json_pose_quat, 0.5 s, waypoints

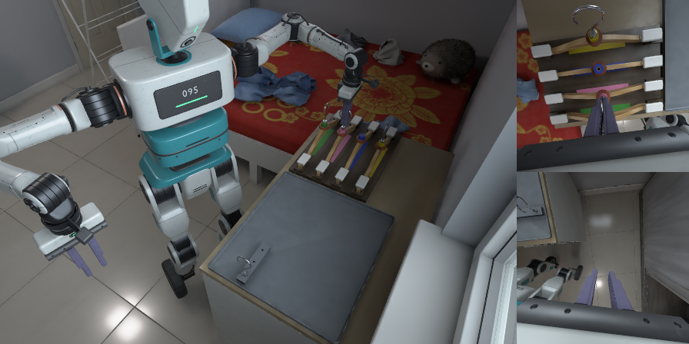R 398 -404 1028, 0 0 -100, 17 -99 0, 26. L 225 580 936, 0 0 -100, 42 -91 0, 3. Base. Camera 988 -308 1772, -60 38 -70, 55 84 -2
{"right": {"position": [0.398, -0.404, 1.028], "rotation": [0.001, -0.996, -0.086, 0.001], "gripper": 0.026}, "left": {"position": [0.225, 0.580, 0.936], "rotation": [0.000, -0.976, -0.216, -0.001], "gripper": 0.003}, "base": [0.000, 0.000, 0.000]}

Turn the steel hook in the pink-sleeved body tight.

{"left": {"rotation": [0.000, -0.979, -0.206, -0.001], "gripper": 0.062}}
